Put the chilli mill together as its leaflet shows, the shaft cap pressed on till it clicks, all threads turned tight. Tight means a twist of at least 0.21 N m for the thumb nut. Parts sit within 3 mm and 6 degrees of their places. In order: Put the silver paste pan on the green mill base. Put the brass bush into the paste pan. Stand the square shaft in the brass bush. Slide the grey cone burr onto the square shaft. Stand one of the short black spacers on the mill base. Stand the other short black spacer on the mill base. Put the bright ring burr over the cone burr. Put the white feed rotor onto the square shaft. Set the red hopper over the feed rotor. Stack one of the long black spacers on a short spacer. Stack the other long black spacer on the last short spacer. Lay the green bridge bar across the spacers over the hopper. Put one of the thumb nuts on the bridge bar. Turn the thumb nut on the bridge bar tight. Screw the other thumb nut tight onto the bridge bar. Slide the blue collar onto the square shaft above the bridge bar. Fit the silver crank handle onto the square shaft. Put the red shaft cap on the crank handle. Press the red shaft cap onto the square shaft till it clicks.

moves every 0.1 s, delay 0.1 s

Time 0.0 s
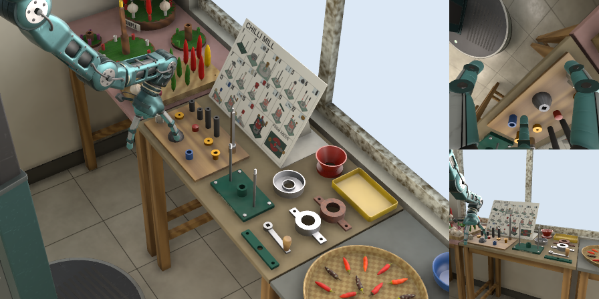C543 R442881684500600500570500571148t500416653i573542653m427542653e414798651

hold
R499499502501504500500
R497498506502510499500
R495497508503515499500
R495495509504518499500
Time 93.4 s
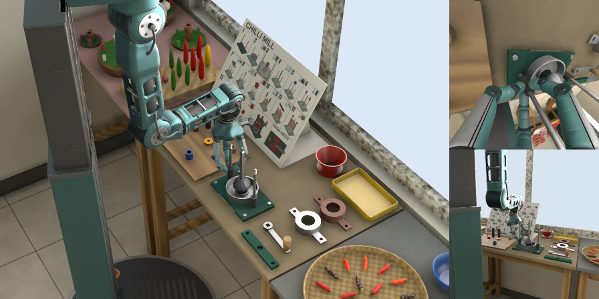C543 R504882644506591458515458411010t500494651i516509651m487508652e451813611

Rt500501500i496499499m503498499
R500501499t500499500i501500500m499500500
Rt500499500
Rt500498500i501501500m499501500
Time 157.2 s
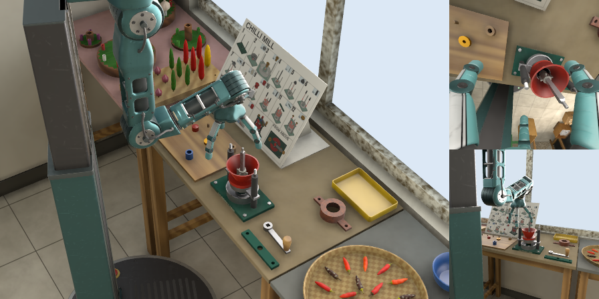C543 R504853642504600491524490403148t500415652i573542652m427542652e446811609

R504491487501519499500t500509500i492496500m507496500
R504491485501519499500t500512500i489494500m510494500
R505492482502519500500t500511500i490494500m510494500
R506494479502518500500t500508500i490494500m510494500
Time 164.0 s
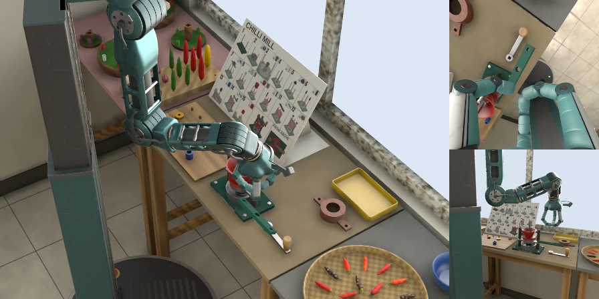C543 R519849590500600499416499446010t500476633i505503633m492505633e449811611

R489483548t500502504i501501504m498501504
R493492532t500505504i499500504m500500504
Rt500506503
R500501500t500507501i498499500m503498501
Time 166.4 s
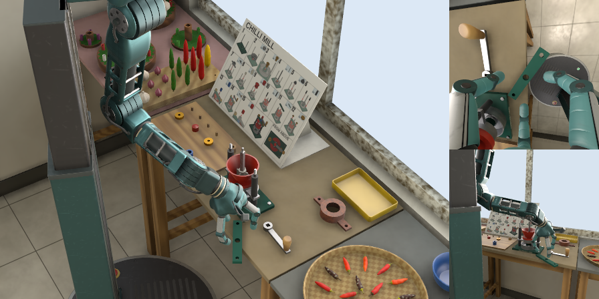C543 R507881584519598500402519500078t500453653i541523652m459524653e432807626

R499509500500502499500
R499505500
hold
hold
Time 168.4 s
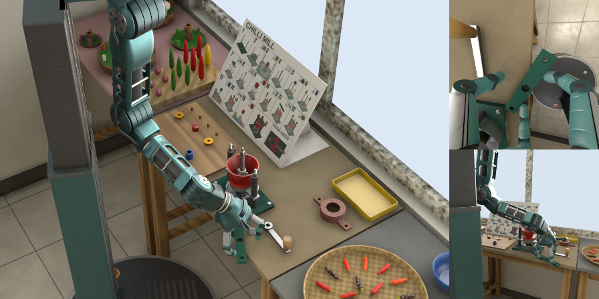C543 R511891584520598506402521493079t500453653i541524652m458524652e439809621

R511501499498487500500
R511501499498487499500
R511500500498486499500m503498501
R511501500498486499500
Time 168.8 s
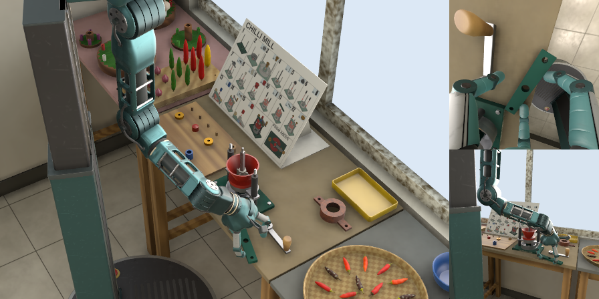C543 R516891583519598508406520472078t500453653i541524652m458524652e445810615

R511501501499487500500
R509501500500489500500
R504501500
R499499499500497500500t500503500i498499501m504498499
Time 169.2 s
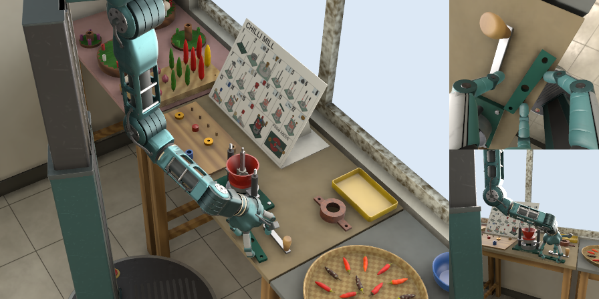C543 R519891583517598510411520458076t500453653i540523652m460523653e449811611

R497495499498499503500t500508493i493496494m507496491
R496491499496500506500t500512488i490494487m511494484
R497491499495500509500t500512485i490494485
R498494500495500510500t500508495i497498498m502499499
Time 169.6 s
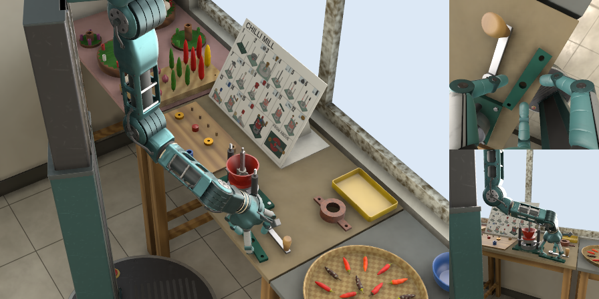C543 R518888583512599506411513457055t500463644i531518644m470517642e448811612

R500497499495500509500t500498502i500500499m500500499
R500500500496500506500t500498500i499499497m501500498
R500501500498500503500t500499496
R500502500t500503496i499499499m501499499
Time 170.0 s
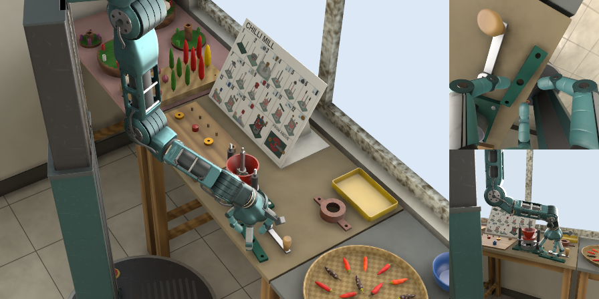C543 R517887583500600500410500456050t500465641i529516639m472516638e449811611

Rt500505498i495497498m506497497
Rt500501499i500500499m500500499
Rt500502499i495497496m504498497
Rt500498500i502501500m497502501
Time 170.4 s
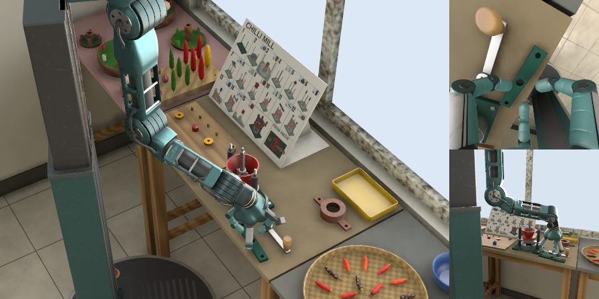C543 R517888583500600500410500456044t500469638i526515636m475515636e449811611

R500502500t500499499
R499510501500501500500i503502501m497502501
R499518501499502500500t500502499i498499500m503499500
R499518501t500505500i496498500m505497500
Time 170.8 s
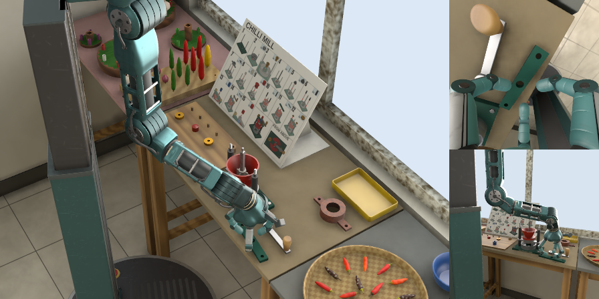C543 R517891583500600500410500457047t500468637i527516636m473516637e449811611

R500514501
Rt500505500i496498500m504497500
Rt500500499i496498500m505497500
R499500500t500499500i496498500
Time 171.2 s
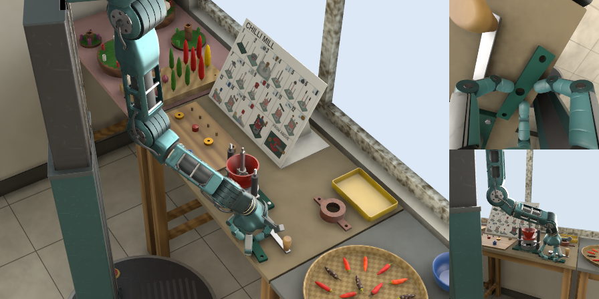C543 R517895583500600499409500458036t500473637i523513636m478513637e451811610

Ri496497500m505497500
Ri496497500m502499500
Ri496497500m500500499
Ri495497500
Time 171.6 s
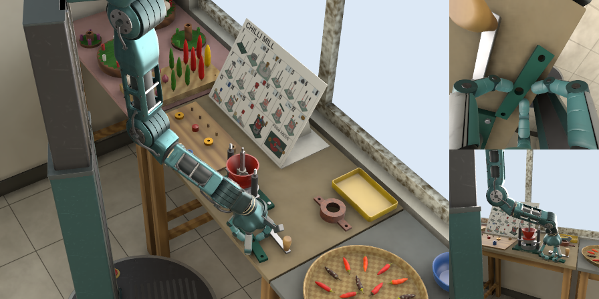C543 R517895583500600499409500458032t500471637i518511637m481511637e451811610

Ri495497500
Ri495497499
Rt500507498i495497496m505497498
Rt500512495i490494492m511494494
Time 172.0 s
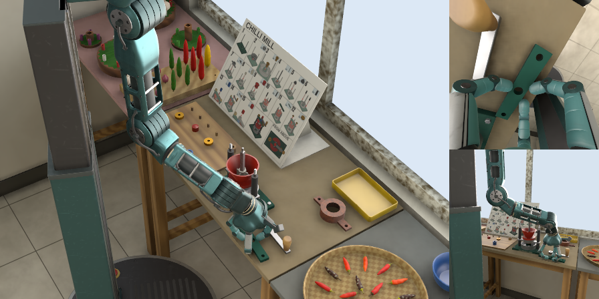C543 R517895583500600499409500458030t500470637i516509638m481511636e451811610

Rt500515493i486492488m514492490
Rm512493492
hold
Rt500515492i490493492m508495495
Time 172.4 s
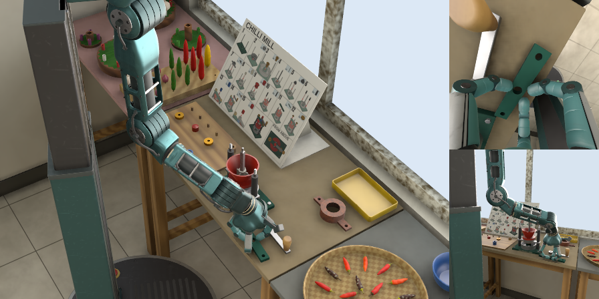C543 R517895583500600499409500458024t500470638i513507635m486508634e451811610

Ri491494493m506496496
hold
Ri492493493m506495496
Ri492493493m506495496
Ri492493493m506495496
Rt500516491i492493493m506495496
Ri492492493m505494496
Ri493492493m505494496
Ri493492494m505494496
Rt500513493i495494495m504495497
Rt500504498i498498498m501498499
Rt500499501i501500500m499500500
Rt500499502i501501500m499501500
Rt500499502i502501500m498501500
Rt500499504i503502500m497502500
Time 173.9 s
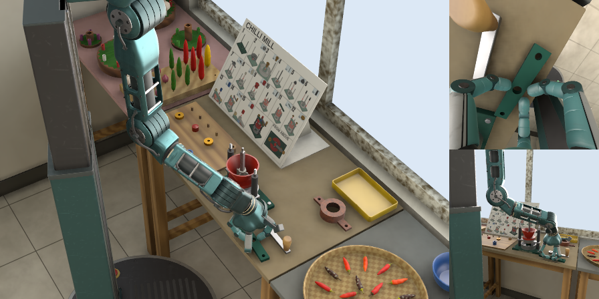C543 R517895583500600499409500458026t500468639i513508635m486508634e451811610

Rt500496507i507504501m493504501
Rt500492507i512507501m488507502
Rt500492505i512507501
R500503500t500493503m493504502
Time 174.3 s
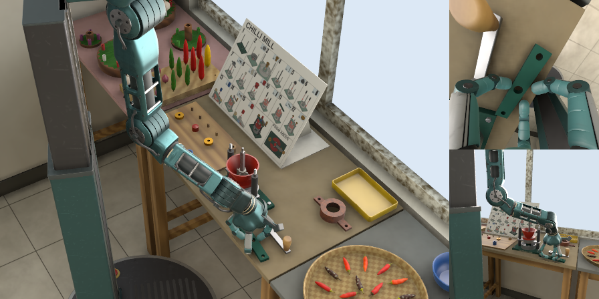C543 R517895583501600499409500458039t500468642i522513636m478513635e451811610

Rt500494501m496502501
Rt500494501
Rt500493501
Rt500492501
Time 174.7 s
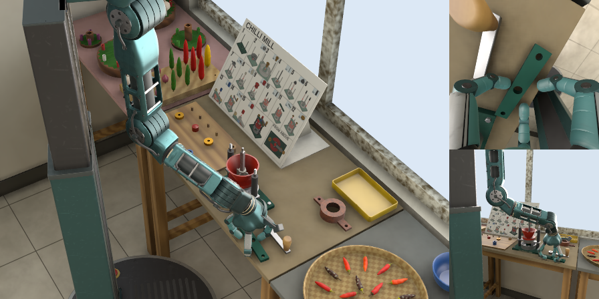C543 R517895583501600499409500458049t500465641i528516636m472516636e450811610

hold
R502502501500499501500
R504502502
R503503502
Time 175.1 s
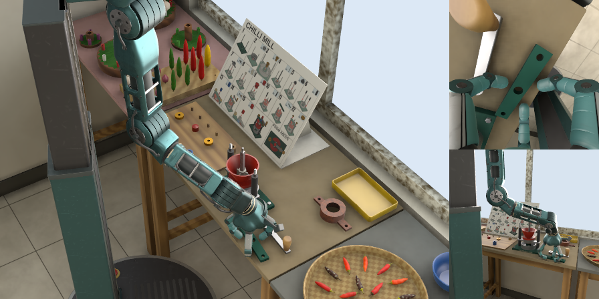C543 R517895583500600499410500457052t500462641i528516636m472516636e451811610

hold
R500504501
Rt500497502
hold
R500504500
hold
R499504500500500501500t500497503
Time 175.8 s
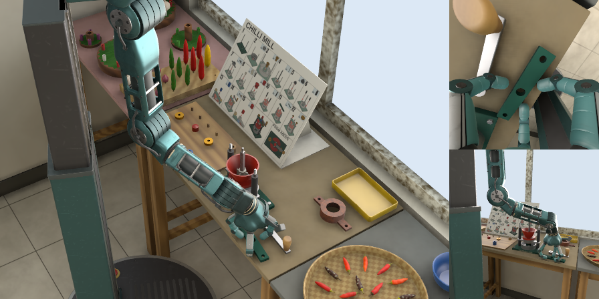C543 R518895584501600500410501457051t500463639i528516636m472516636e451811609

Rt500498503
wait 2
R499502500t500503502i498499500m502499500
R499500500t500507496
Rt500506497i497498499m503499499
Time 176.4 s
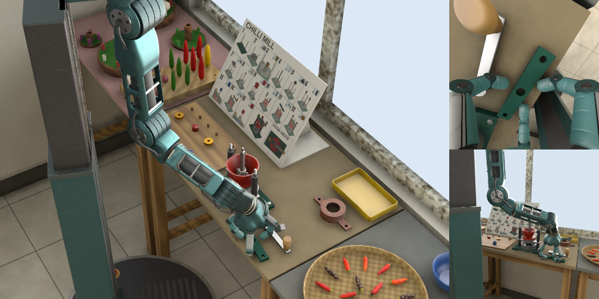C543 R518895584501600500410501457051t500463640i528516636m472516636e451811609

Rt500507495i494497497m506497497
Rt500507496i491495495m509495495
R500501500t500499499i501501501m499501501
Rt500497501
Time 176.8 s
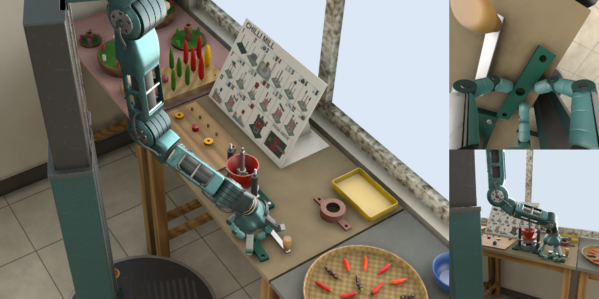C543 R518895584500600500410500457034t500473635i521512633m479512633e451811609

R500502500i506504504m494504504
Ri503502502m497502502
hold
hold
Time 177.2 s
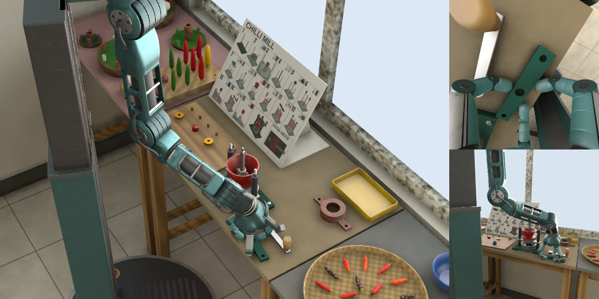C543 R518896584500600500410500457044t500469636i526515637m474515637e452811609

Rt500503500i495497500m505497500
R500501500
Rt500503500
Rt500505500i495497500m505497500
Rt500499500i495497500
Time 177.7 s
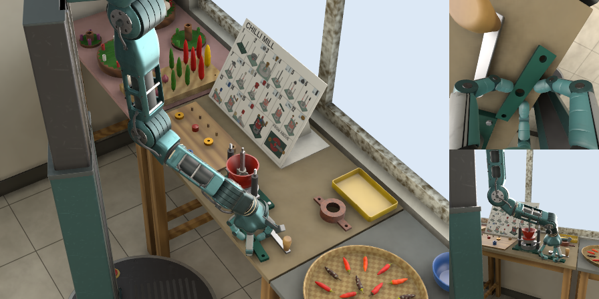C543 R518896584500600500410500457037t500472636i522513637m478513637e452811609

Rt500499500m500500499
Ri495497499m499501499
Rt500504498i498499498m503498498
Rt500507497i495497496m508495496
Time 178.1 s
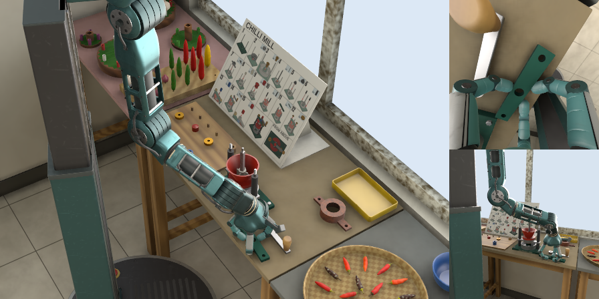C543 R518896584500600500410500457033t500471637i518511637m479512636e452811609

Rt500510496i492495494m512493494
Ri491495494m510494495
Rm508495495
Ri493495495m507496496
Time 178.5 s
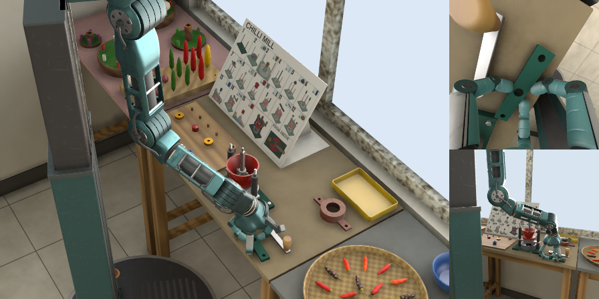C543 R518896584500600500410500457029t500472636i517510636m483510635e452811609

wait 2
Ri494495495m506495495
Ri494495495m506495495
Ri494494495m506495495
Ri494494496m506495496
Ri495494496m506494496
Ri495494496m506494495
Rt500510495i495494496m506494495
Ri495494496m506494495
Ri495493496m506494495
Ri495493496m506493495
R500500500i496493496m506493495
Ri496493496m505493495
Ri496493496m505493495
Ri496493496m505493495
Ri496493496m505493495
Ri496493496m505493495
R500499500i497493496m505493495
R500497500i497493496m505493495
R501494499i497493496m505493495
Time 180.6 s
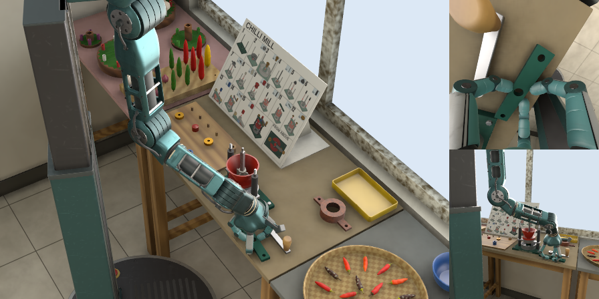C543 R518896584500600500410500457028t500472636i517510636m483510635e452811609

R501491499i497492497m505493495
R500489499i497492497m504493495
R500487499i497492497m504493495
R500490499i497492496m504493495
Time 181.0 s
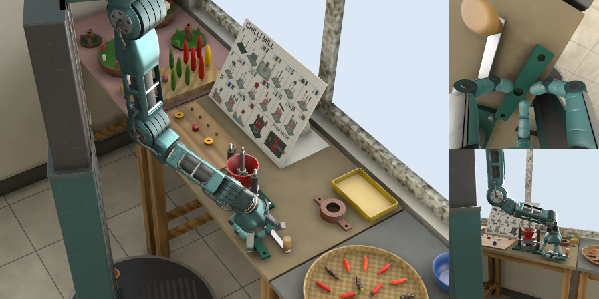C543 R518893583500600499410500457028t500472636i517510636m483510635e451811610

R501495499i497492496m504493495
Ri497492496m504492495
Ri497492496m504492495
Ri497493496m504492495
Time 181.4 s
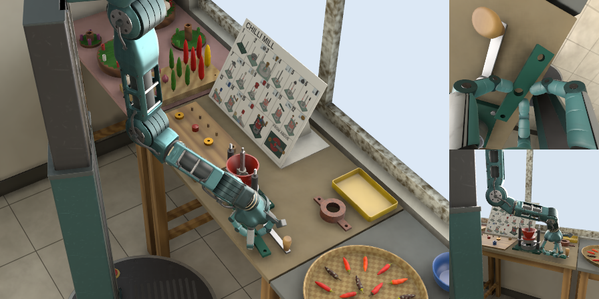C543 R518890583500600500410500457028t500472636i517510636m483510635e450811610

Ri497493496m504492495
Ri497493496m504492495
R500500501i497493496m504492495
Ri497493497m503492496
Ri497493497m503492496
Ri497493497m503492496
Ri497493496m503492495
R500498500i497493496m503492495
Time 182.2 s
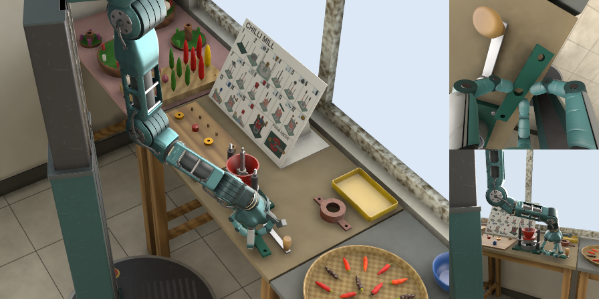C543 R518890583500600500410500457028t500472636i517510636m483510635e450811610

R501485501500499500500i497493496m503492496
R503470502i497493496m503492496
R506459504500498500500i497493496m503492496
R507456506499497500500i497493496m503492496
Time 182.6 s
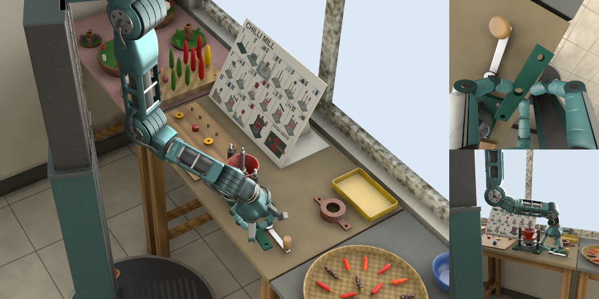C543 R519882584500600499410500456028t500472636i517510636m483510635e449811611

R508456507499496500500i497493496m503492496
R509456508499496500500i497493496m503492496
R511456509500497500500i497493496m503492496
R510457511500497500500i497493496m503492496
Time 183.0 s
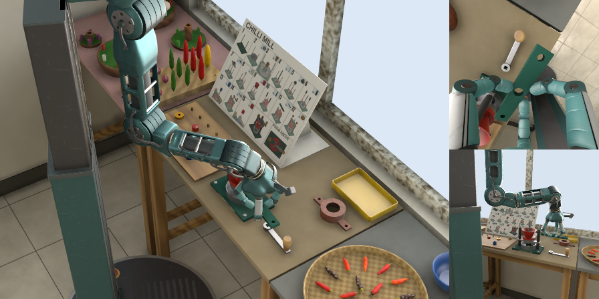C543 R523863587501600498413499451028t500472636i517510636m483510635e449811611

R508458515499497500500i497493496m503492496
R504460520499497500500i497493496m503492496
R498467528500497500500i497493496m503492496
R492476535500497500500i497493496m503492496
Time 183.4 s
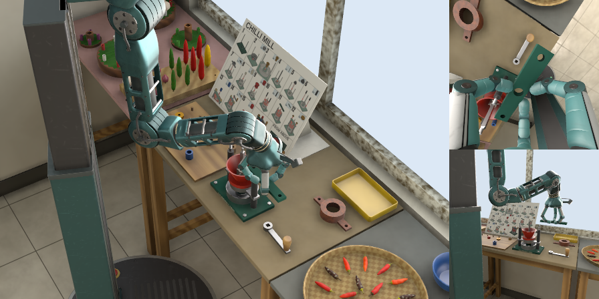C543 R525846594501600497415499448028t500472636i517510636m483510635e452811610

R485487540i497493496m503492496
R481495541i497493496m503492496
R480499541i497493496m503492496
R480501540i497493496m503492496
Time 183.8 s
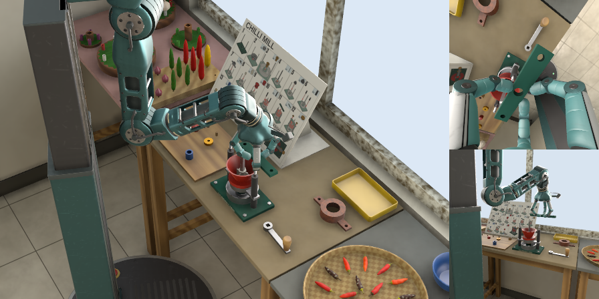C543 R519841611501600496416499446028t500472636i517510636m483510635e445811611

R482504537i497493496m503492496
R484506532i497493496m503492496
R489510522i497493496m503492496
R494512512i497493496m503492496
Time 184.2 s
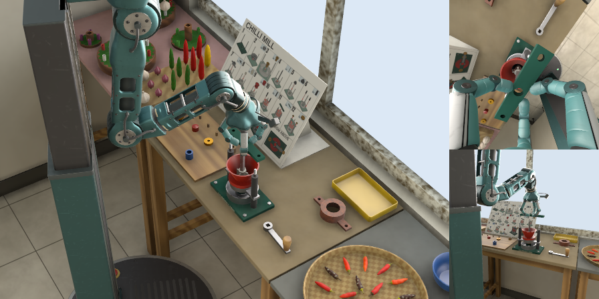C543 R512843625501600496416499446028t500472636i517510636m483510635e436810608

R497508505i497493496m503492496
Ri497493496m503492496
R500500500i497493496m503492496
Ri497493496m503492496
Ri497493496m503492496
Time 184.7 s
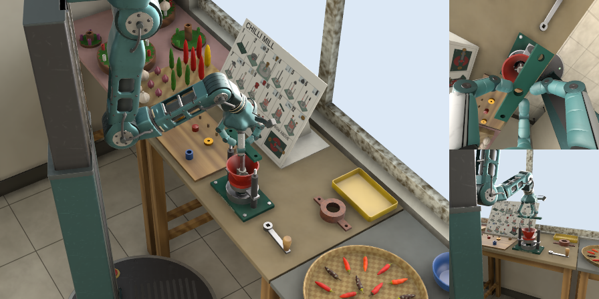C543 R510846627501600497416499446028t500472636i517510636m483510635e434809607

R501501499500500501500i497493496m503492496
R501503498499500502500t500510494i497493496m503492496
R501504498i497493496m503492496
R500504500i497493496m503492496
R500504500i497493496m503492496
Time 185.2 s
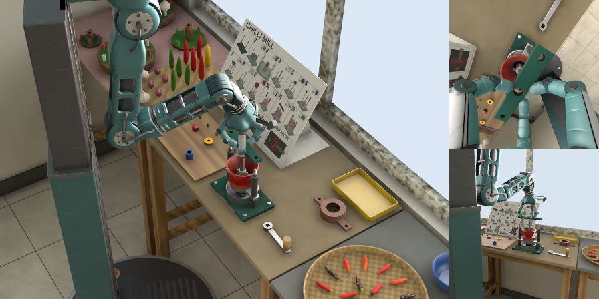C543 R511847627499600496416497446028t500471636i517510636m483510635e435809607

R499505500i497493496m503492496
R500505500i497493496m503492496
R500505500i497493496m503492496
R500505500i497493496m503492496
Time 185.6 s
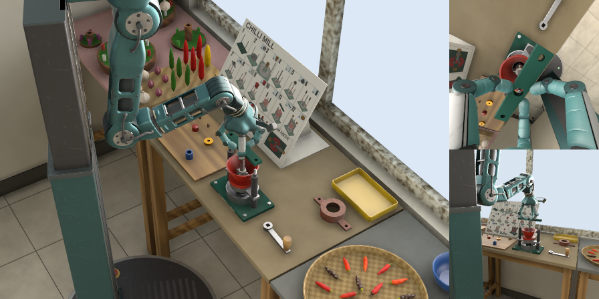C543 R511849627499600496416497446028t500471636i517510636m483510635e434809607

R500505500i497493496m503492496
R500504500i497493496m503492496
R500504500i497493496m503492496
R500505500i497493496m503492496
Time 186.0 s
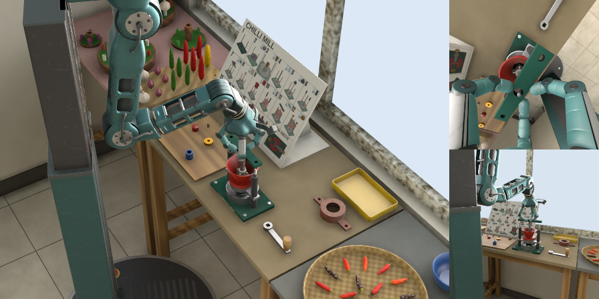C543 R511851627499600496416497446028t500471636i517510636m483510635e434809607

R500505500i497493496m503492496
R500505500i497493496m503492496
R500505500i497493496m503492496
R500505500i497493496m503492496
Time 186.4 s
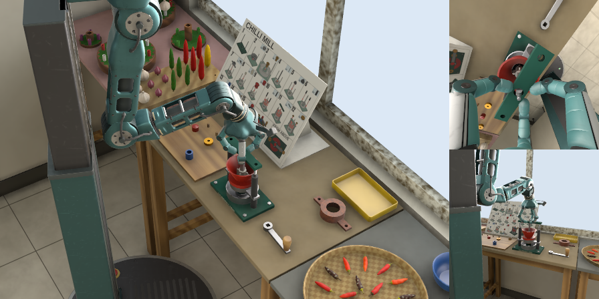C543 R511854627499600496416497446028t500471636i517510636m483510635e433809607

R500504500i497493496m503492496
R500504500i497493496m503492496
R500505500i497493496m503492496
R500505500i497493496m503492496
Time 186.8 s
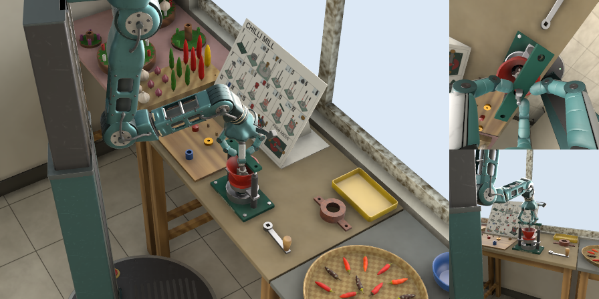C543 R511856627499600496416497446028t500471636i517510636m483510635e433809607

R500505500i497493496m503492497
Ri497493497m502492497
Ri497493496m502492496
Ri497493496m503492496
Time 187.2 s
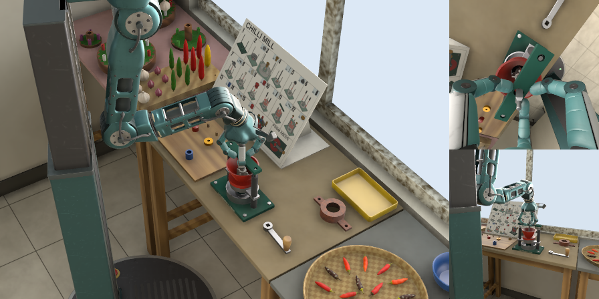C543 R511857627499600496416497446028t500471636i517510636m483510635e432809607

Ri497493496m503492496
R500500500i497493496m502492496
R500501500500501502500i497493496m502492496
R500503500i497493496m502492496
R500506500i497493496m502492496
